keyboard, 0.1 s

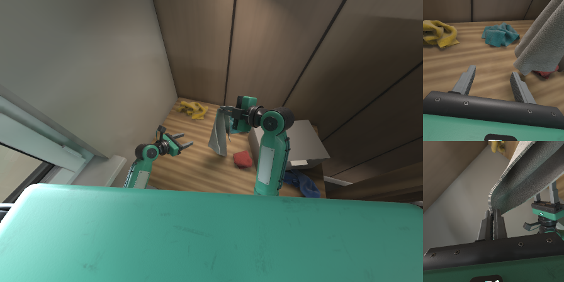R 46 395 388, -67 41 61, -12 76 -64, 4. L -129 606 389, 63 48 61, 71 -4 -70, 64. Base. Head 3 58. Camera 1591, 0 85 53, 100 0 0

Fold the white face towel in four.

R> a1 r10 w8 j1 z2 L> i1
